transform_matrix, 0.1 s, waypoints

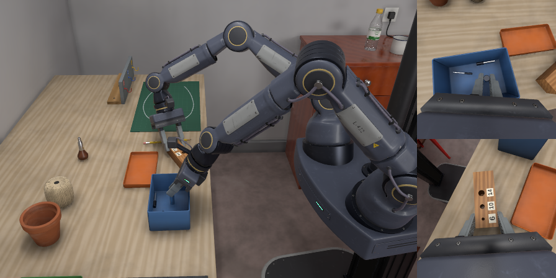R 544 -309 31, -16 49 -86, 95 31 0, 48. L 580 -50 56, 51 -22 -83, -40 -92 0, 13. Camera 644 754 746, -17 -82 -54, -98 20 1
right matrix: -0.267 0.950 -0.161 0.544 0.815 0.311 0.489 -0.309 0.515 -0.001 -0.857 0.031; gripper: 0.048
left matrix: 0.759 -0.400 0.513 0.580 -0.332 -0.916 -0.224 -0.050 0.560 0.000 -0.829 0.056; gripper: 0.013

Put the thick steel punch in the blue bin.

right matrix: -0.263 0.951 -0.161 0.543 0.817 0.308 0.488 -0.309 0.513 -0.003 -0.858 0.031; gripper: 0.038
left matrix: 0.755 -0.414 0.508 0.580 -0.343 -0.910 -0.233 -0.051 0.558 0.002 -0.830 0.055; gripper: 0.032
